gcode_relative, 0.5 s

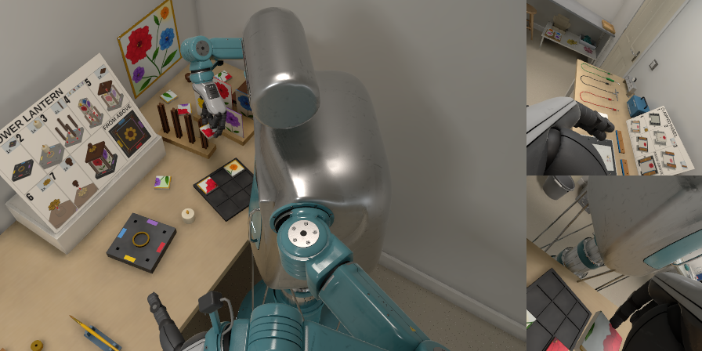R 244 -298 211, 24 13 -96, -52 85 -1, 28, tips 15 16 124, 15 75 125, 6 45 63. L 317 429 575, 69 -64 -33, -55 -76 34, 96, tips 15 12 123, 21 -106 124, 4 -106 125. Base. Camera 136 687 1279, -2 -60 -80, -100 6 -2

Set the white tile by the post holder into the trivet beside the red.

T1 G91 G1 X-16.1 Y16.9 Z-104.9 A0.2 B0.0 C4.0 S13.4
